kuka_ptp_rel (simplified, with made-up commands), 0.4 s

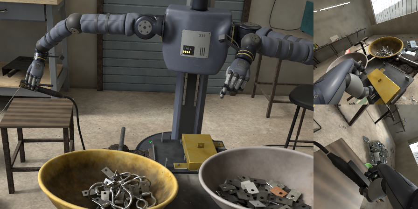R joints 6 89 -136 45 82 74 21, 17 -805 557, -3 -31 -95, 96 26 -12, 22, tips 17 29 124, 22 66 126, 4 65 124, -12 60 121, -28 64 109. L joints 86 59 -78 134 49 -67 83, 493 118 831, 22 -33 -92, -97 6 -25, 24, tips 15 -19 124, 15 -74 125, 7 -44 74, -10 -40 66, -22 -39 59. Torso joints 442. Base. Camera 1660 26 1296, -90 -10 -42, -14 99 6

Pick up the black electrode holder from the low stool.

R: GRIP(7.1)
L: GRIP(22.4)
L: SET_thumb({thumb_x 27.6, thumb_y -16.7, thumb_z -4.1})
L: SET_index({index_x 1.1, index_y -22.8, index_z -1.0})
L: SET_middle({middle_x -1.5, middle_y -5.1, middle_z 19.6})
L: SET_ring({ring_x -0.5, ring_y 0.1, ring_z 9.2})
L: SET_little({little_x -0.1, little_y 0.5, little_z 3.0})
